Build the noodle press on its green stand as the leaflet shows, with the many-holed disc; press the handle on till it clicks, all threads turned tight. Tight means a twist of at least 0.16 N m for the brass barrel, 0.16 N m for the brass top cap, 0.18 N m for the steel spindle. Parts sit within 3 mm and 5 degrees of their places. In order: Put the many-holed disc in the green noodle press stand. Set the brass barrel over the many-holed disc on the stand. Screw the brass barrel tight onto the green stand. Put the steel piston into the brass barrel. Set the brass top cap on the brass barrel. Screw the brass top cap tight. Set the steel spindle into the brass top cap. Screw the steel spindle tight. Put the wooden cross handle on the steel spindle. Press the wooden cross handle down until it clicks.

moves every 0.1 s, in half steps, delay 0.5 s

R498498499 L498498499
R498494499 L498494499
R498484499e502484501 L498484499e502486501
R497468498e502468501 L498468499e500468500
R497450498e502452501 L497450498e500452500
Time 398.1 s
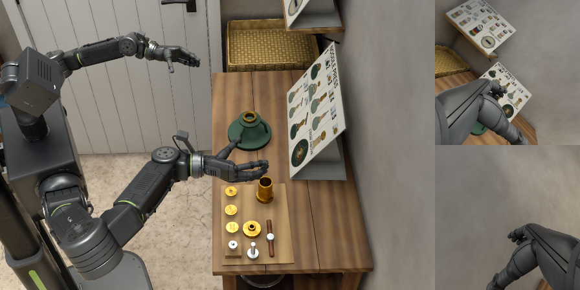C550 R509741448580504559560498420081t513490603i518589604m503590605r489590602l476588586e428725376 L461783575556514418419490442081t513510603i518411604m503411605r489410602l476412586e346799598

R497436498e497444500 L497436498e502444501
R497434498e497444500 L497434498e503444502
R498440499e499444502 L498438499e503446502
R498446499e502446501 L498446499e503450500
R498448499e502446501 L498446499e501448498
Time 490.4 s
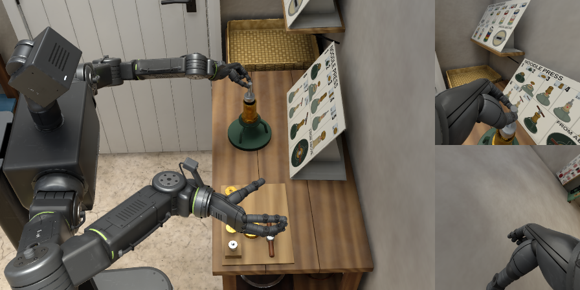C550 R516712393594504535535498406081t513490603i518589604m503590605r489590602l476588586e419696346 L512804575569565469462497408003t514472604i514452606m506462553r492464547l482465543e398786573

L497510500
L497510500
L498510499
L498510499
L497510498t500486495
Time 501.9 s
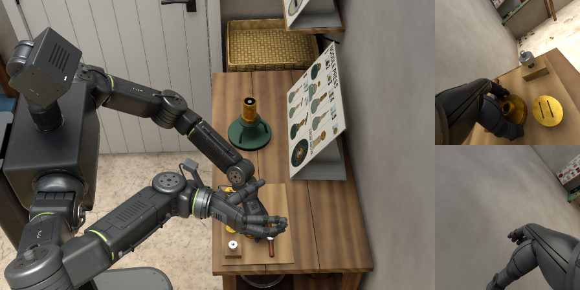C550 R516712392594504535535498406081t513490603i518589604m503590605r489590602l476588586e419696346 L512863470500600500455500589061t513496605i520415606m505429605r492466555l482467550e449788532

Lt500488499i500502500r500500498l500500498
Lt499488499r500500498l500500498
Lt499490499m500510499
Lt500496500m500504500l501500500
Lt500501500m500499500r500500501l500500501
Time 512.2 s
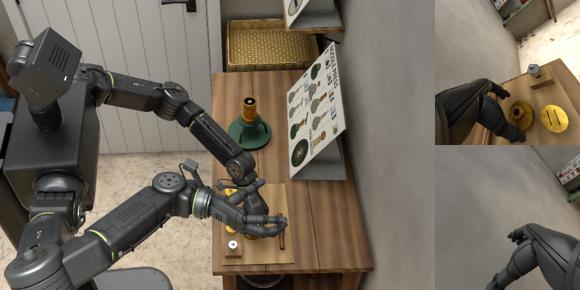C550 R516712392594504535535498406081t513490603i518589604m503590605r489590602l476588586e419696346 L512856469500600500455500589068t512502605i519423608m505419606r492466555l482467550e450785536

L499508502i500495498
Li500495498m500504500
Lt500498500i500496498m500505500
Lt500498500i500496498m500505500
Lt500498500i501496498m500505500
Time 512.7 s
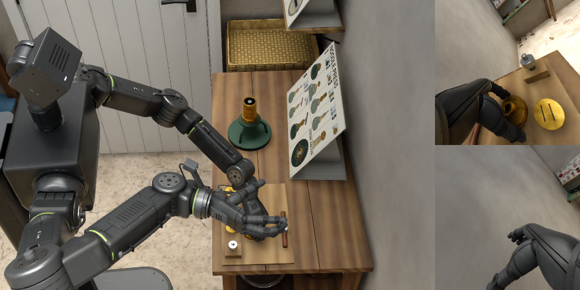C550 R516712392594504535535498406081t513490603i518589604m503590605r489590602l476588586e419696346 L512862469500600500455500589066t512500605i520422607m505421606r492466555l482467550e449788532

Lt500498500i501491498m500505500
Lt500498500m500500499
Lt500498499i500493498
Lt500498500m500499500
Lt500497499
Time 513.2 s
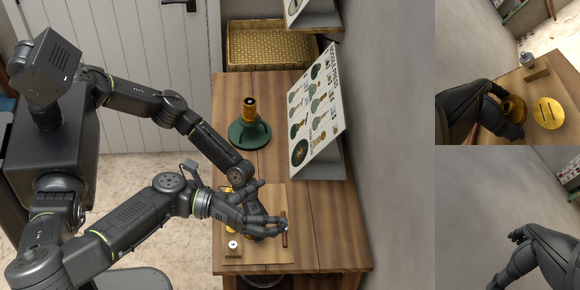C550 R516712392594504535535498406081t513490603i518589604m503590605r489590602l476588586e419696346 L512863469500600500455500589060t512497605i520421607m505427606r492466555l482467550e449788532

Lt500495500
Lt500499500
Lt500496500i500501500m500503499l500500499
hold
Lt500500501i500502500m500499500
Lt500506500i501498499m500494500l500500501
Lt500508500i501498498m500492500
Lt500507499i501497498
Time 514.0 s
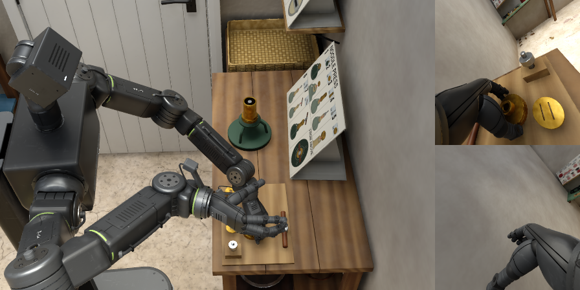C550 R516712392594504535535498406081t513490603i518589604m503590605r489590602l476588586e419696346 L512863469500600500455500589060t513494604i520415606m505427606r492466555l482467550e449788532

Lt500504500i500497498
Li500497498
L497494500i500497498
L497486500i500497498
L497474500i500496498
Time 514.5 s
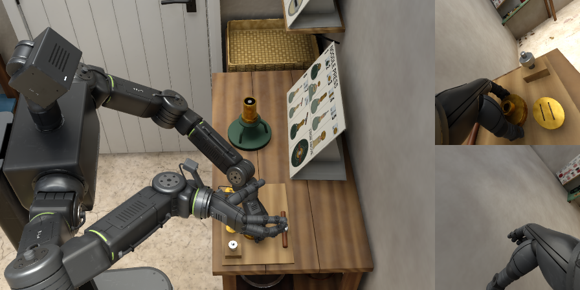C550 R516712392594504535535498406081t513490603i518589604m503590605r489590602l476588586e419696346 L512863469500600500455500589067t512500605i520420607m505421605r492466555l482467550e449788532

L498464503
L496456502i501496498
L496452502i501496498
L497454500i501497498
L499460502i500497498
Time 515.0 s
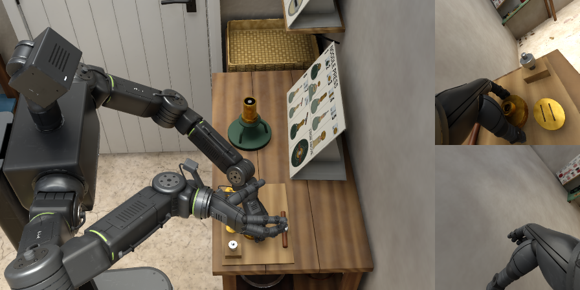C550 R516712392594504535535498406081t513490603i518589604m503590605r489590602l476588586e419696346 L512861469500600500455500589069t512502605i519421607m505420605r492466555l482467550e449787533

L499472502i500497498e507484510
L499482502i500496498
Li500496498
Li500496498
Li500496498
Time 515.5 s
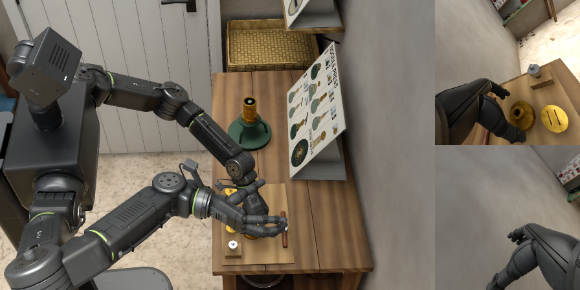C550 R516712392594504535535498406081t513490603i518589604m503590605r489590602l476588586e419696346 L512852469500600500455500589069t512502605i520421607m505420605r492466555l482467550e450784537

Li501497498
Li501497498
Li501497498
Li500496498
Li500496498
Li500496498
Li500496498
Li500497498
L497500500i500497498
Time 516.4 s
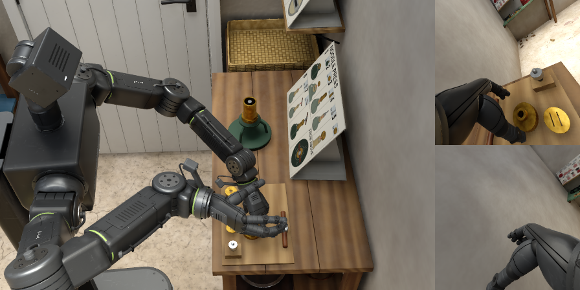C550 R516712392594504535535498406081t513490603i518589604m503590605r489590602l476588586e419696346 L512850469500600500455500589069t512502605i520420607m505420605r492466555l482467550e451782538

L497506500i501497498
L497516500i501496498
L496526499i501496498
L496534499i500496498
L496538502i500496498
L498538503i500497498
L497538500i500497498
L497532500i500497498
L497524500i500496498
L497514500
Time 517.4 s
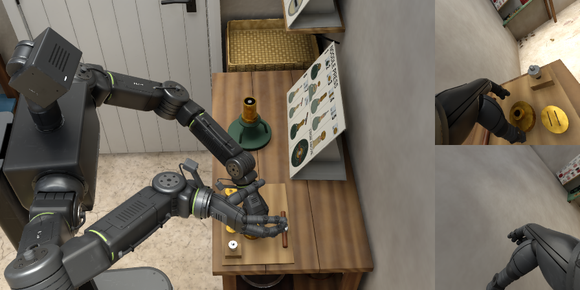C550 R516712392594504535535498406081t513490603i518589604m503590605r489590602l476588586e419696346 L512855469500600500455500589069t512502605i520420607m505420605r492466555l482467550e450785536

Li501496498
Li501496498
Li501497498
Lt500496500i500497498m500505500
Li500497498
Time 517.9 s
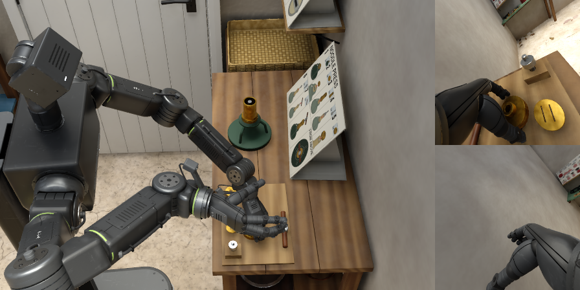C550 R516712392594504535535498406081t513490603i518589604m503590605r489590602l476588586e419696346 L511862469500600500455500589069t512502605i519421607m505420605r492466555l482467550e449788532

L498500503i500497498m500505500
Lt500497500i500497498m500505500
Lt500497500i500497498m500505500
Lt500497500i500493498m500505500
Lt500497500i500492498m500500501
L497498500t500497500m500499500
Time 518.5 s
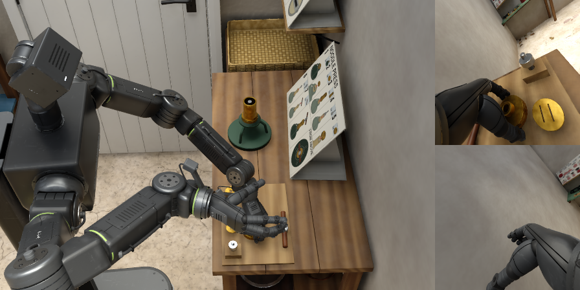C550 R516712392594504535535498406081t513490603i518589604m503590605r489590602l476588586e419696346 L511862469500600500455500589063t513498605i520421607m505424605r492466555l482467550e449788532

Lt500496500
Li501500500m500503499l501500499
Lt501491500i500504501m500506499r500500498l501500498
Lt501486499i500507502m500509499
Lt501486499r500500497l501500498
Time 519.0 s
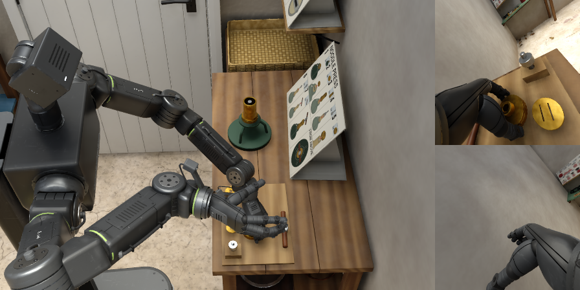C550 R516712392594504535535498406081t513490603i518589604m503590605r489590602l476588586e419696346 L512863469500600500455500589061t513495605i520416606m505427606r492466555l482467550e449788532

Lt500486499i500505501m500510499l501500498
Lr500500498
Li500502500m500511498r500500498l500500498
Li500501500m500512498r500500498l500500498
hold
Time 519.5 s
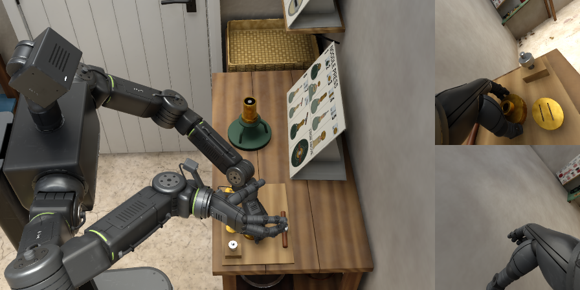C550 R516712392594504535535498406081t513490603i518589604m503590605r489590602l476588586e419696346 L511863469500600500455500589055t513491605i520419607m505427605r492466553l483467548e449788532

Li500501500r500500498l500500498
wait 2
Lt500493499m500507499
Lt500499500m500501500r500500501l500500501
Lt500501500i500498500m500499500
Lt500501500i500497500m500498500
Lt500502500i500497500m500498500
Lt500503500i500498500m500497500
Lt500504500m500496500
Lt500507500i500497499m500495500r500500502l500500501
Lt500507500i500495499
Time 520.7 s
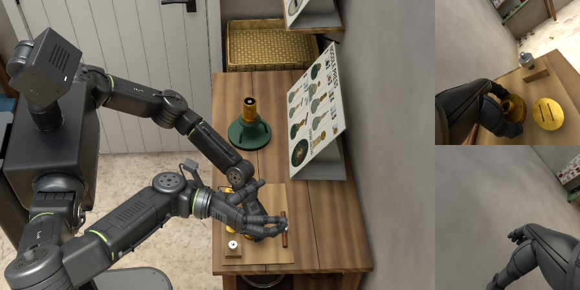C550 R516712392594504535535498406081t513490603i518589604m503590605r489590602l476588586e419696346 L511863469500600500455500589056t513493605i520423607m505426605r492466550l482467545e449788532

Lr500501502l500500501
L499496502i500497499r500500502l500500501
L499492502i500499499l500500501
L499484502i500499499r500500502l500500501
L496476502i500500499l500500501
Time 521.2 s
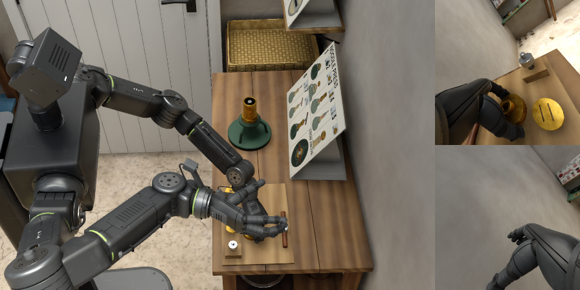C550 R516712392594504535535498406081t513490603i518589604m503590605r489590602l476588586e419696346 L511863469500600500455500589067t513500605i520420607m505420605r492466552l482467546e449788532

L496466502i500499499r500500502l500500501
L497456500i501499498l501500501
L497452500l501500502
L497454500
L497460500e508478516
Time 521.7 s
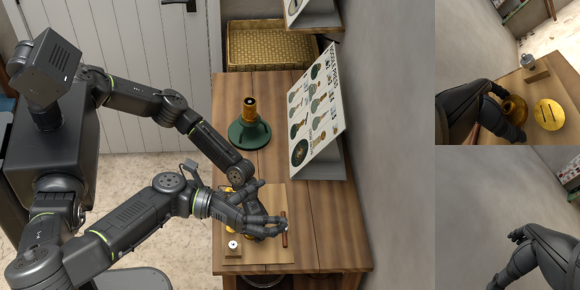C550 R516712392594504535535498406081t513490603i518589604m503590605r489590602l476588586e419696346 L512861469500600500455500589070t513502605i519420607m505419605r492467554l482467547e449787533

L499472502i500499500l500500501
L499482502
hold
hold
hold
